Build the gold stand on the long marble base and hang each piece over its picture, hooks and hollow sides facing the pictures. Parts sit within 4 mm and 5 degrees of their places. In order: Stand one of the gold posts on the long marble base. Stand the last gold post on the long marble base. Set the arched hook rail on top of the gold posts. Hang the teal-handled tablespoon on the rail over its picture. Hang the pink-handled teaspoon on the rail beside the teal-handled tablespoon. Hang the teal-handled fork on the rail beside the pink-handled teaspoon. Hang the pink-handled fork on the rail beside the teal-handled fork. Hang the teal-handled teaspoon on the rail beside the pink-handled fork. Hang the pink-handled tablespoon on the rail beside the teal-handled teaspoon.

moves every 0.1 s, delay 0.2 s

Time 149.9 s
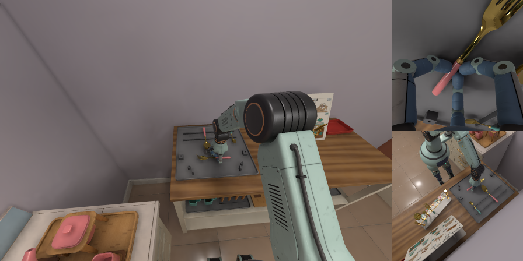C543 R533666367503600500494500600010t500482633i509506633m491506633e543544306 E497544

Rt500504498i497498497m503497497
Rt500506497i495496495m506496494
Rt500507496i493495494m507495493
R500498500
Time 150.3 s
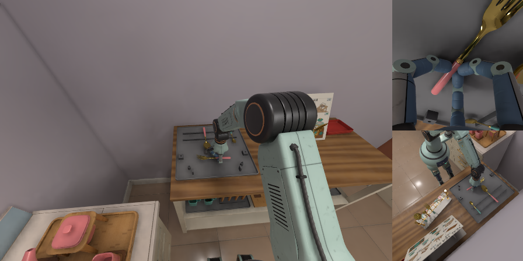C543 R533666367503600500494500600006t500482633i507505633m493504633e543544306 E497544

R500494500i494496495
R500488500t500504498i496497497m504497497
R500482500i497497497
R500482500
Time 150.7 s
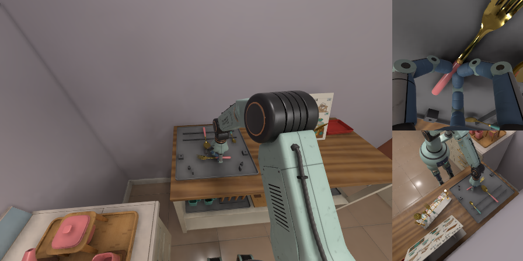C543 R533665367503600500494500600005t500483632i506504632m494504632e543543305 E497544

R500487500
R500492500
R500497500
hold
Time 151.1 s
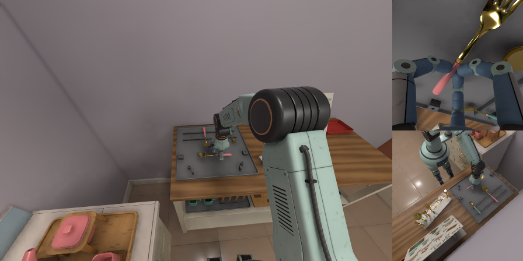C543 R533658367503600500494500600005t500483633i506505632m494504632e543539302 E497544

hold
R507498501505502498500
R516495501510505496500
R526490498517508496500
R534488495521511498500
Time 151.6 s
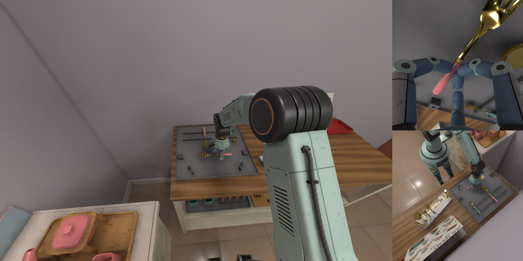C543 R534658367505600503495497600005t500483633i506505632m494504632e544538301 E497544

R539487490522513502500
R539488488520514506500
R528491489514510507500
R517495492508506506500
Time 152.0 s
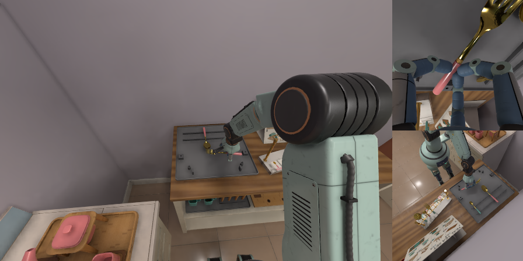C543 R549653366509595530511469594005t500483633i506505632m494504632e549528291 E497544

R515496494506506505500
R515496495506506505500
R514496494506505506500
R517495491506506507500
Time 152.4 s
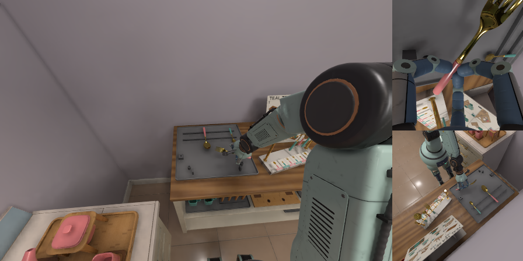C543 R558650362504589545526456586005t500483633i506504632m494504632e554523284 E497544

R528492486508509513500
R537490482510512519500
R541491479510513521500
R542491480510513522500
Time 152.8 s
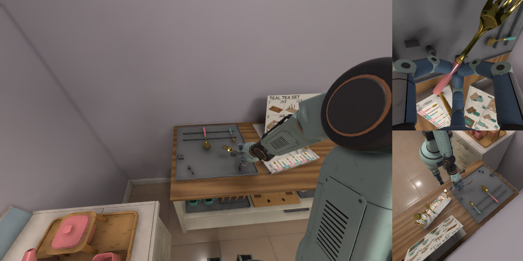C543 R567647359498584554541452577005t500483633i506504632m494504632e560521280 E497544

R542491482509513523500
R542491484509511523500
R543492487511510523500
R545492492512508522500
